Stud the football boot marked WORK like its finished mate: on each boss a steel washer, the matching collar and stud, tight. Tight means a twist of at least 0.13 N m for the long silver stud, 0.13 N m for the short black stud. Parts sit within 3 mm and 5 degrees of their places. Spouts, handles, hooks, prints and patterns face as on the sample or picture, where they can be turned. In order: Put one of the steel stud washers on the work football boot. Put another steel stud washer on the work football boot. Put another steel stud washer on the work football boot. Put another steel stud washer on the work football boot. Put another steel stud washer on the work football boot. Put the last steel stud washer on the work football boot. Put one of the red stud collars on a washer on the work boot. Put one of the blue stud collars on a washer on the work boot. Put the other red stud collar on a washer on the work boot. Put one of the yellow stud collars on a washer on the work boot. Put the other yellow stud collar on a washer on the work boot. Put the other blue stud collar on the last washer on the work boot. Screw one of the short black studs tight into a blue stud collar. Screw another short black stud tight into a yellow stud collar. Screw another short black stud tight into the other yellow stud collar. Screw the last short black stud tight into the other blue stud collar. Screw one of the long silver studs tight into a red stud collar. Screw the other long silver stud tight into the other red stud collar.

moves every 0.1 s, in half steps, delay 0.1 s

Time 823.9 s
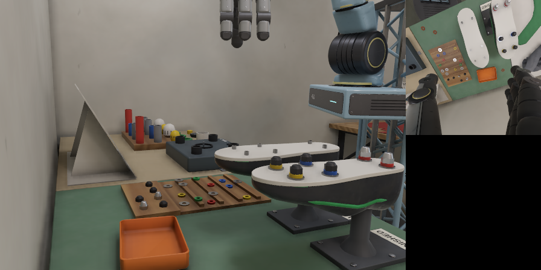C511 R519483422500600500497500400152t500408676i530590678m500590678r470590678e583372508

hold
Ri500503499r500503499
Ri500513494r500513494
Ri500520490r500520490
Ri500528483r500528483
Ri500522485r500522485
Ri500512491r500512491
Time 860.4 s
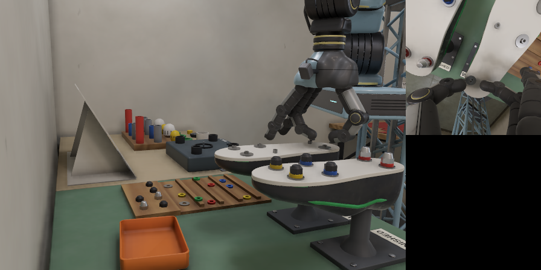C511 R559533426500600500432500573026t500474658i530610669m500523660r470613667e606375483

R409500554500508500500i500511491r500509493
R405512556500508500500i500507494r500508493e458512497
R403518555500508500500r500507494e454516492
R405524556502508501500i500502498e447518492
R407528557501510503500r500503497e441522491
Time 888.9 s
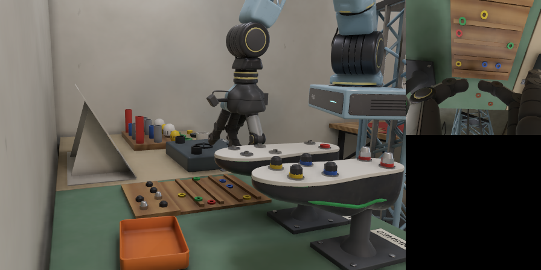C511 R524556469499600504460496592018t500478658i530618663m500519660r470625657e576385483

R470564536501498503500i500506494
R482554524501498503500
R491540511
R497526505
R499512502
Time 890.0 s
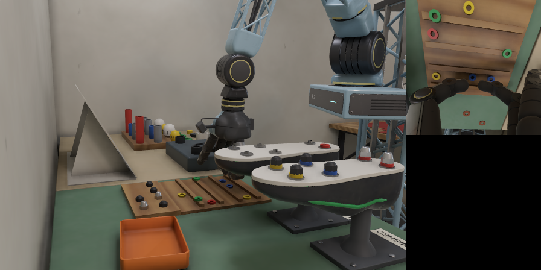C511 R519571475498600504458495591018t500478658i530619662m500519660r470625657e562394481

R500528500
R500520500
R499514502
R499506502
hold
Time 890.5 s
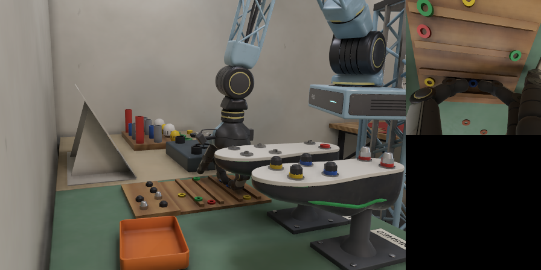C511 R519578475498600504458495591018t500478658i530619662m500519660r470625657e557399479

hold
Rt500503500m500497500
R500500500t500505500m500495500
hold
Rt500504500m500495500
Rt500500499m500498499r500500501
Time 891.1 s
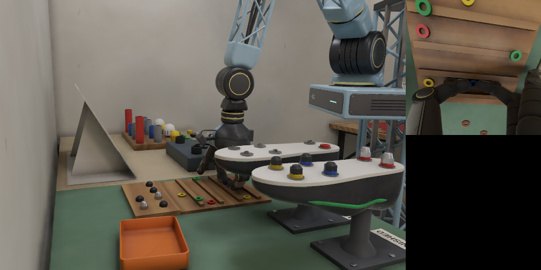C511 R519578475498600504458495591012t500481658i530619662m500516660r470625657e557399479

Rt500501498i500503498m500496497r500495505
R500494500i500499500r500493506
R500480500t500503499i500497502m500495498r500492507
R502460497i500495504m500496499r500494505
R504442489i500492506r500495504
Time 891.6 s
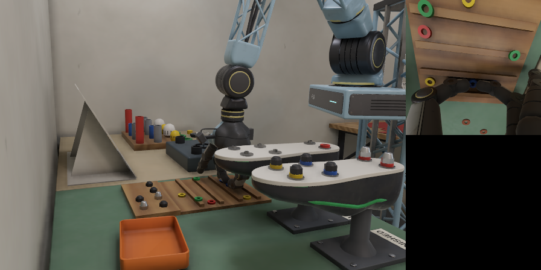C511 R519575475498600504458495591011t500481658i530617663m500516660r470618663e561396480

R507424472r500497502
R512412456
R516410440i500497502r500499501
R519414430r500496502
R520420421
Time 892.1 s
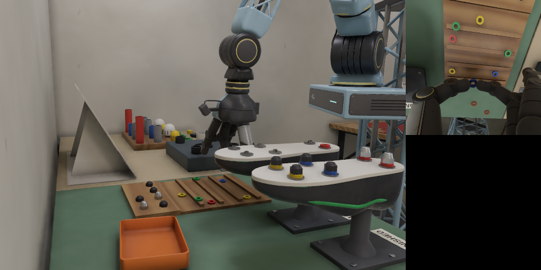C511 R522554465498600504459495591011t500481658i530610669m500516660r470614666e581384481

R521426415i500498501r500498501
R521432411r500495503
R523438407
R525446404i500498501
R525452401
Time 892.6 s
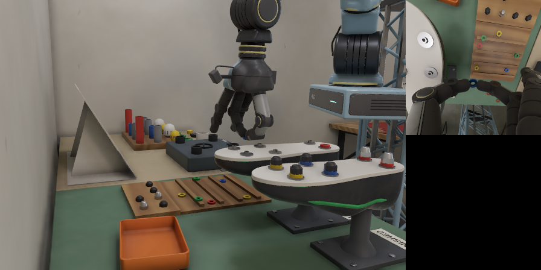C511 R528535442498600504459495591011t500481658i530607670m500516660r470606670e596380479

R524464403
R523478407
R520494421
R515504437
R512510456
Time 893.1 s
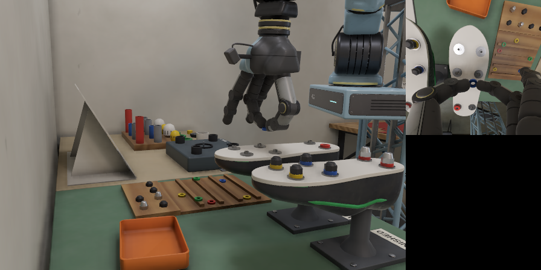C511 R533529420498600505459495591011t500481658i530606671m500516660r470606671e600382472

R509512473
R504508486
R500504496500500500500
hold
hold
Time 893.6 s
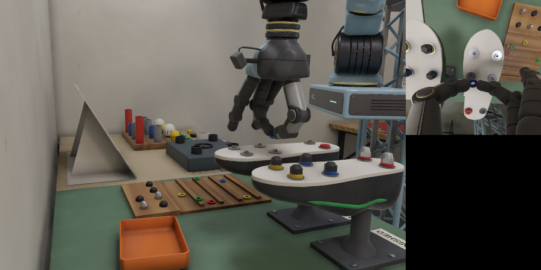C511 R535531413498600505459495591011t500481658i530606671m500516660r470606671e600385468

hold
hold
R502510497
R502520492
R502524492
R502518497
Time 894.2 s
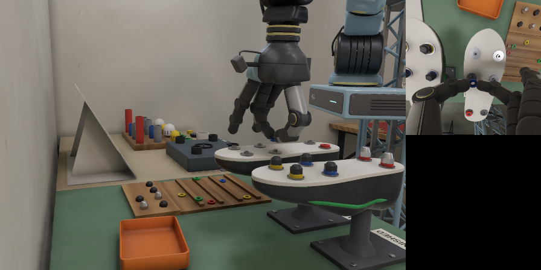C511 R535533412498600505459495591011t500481658i530606671m500516660r470606671e600386467

R502512501
R499510502
R499510502
R499510502
hold
